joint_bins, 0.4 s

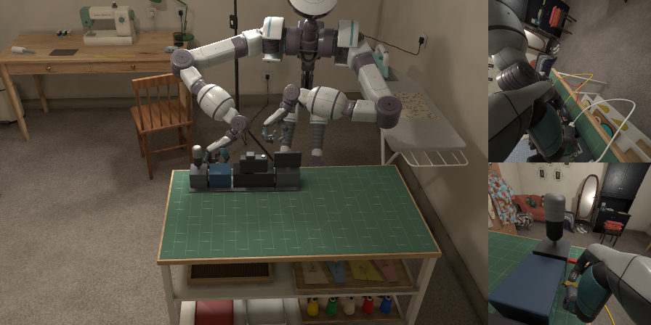R joints 105 62 -112 118 -148 90 -17, 655 -388 32, 41 4 -91, 10 -99 1, 0, tips 24 44 132, 27 71 135, 9 56 79. L joints 94 25 -92 131 32 -78 11, 513 -114 121, 54 23 -81, -13 97 19, 10, tips 24 -37 133, 26 -80 135, 8 -54 93. Torso joints 469. Base. Camera 2355 51 1319, -80 -14 -58, -17 99 -1

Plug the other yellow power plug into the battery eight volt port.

129 125 129 125 133 132 126 0 128 128 128 128 128 128 128 128 128 128 128 128 128 128 128 128 21 128 128 128 128 128 128 128 128 128 128 128 128 128
